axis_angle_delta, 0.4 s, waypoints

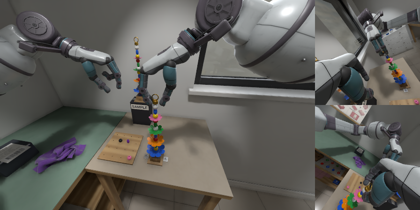R 566 71 1114, 1 5 -100, 4 100 5, 20, tips 21 38 154, 34 78 155, 9 79 154. L 636 267 1123, 10 -27 -96, -33 90 -28, 13, tips 21 -34 153, 23 -82 155, 8 -54 93. Base. Head 10 30. Camera 263 15 1271, 85 15 -50, 17 -99 0

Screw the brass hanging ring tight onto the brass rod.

right position: 0.1 0.2 -0.2; rotation: 0.00 0.01 1.00 47.7; gripper: 0.9; thumb: 0.0 0.7 0.0; index: 0.0 -0.5 0.0; middle: 0.0 -0.4 0.0
left position: 0.0 0.1 -0.1; gripper: 1.4; thumb: 0.0 0.0 0.0; index: 0.0 0.0 0.0; middle: 0.0 0.0 0.0
base: 0.0 0.0 0.0
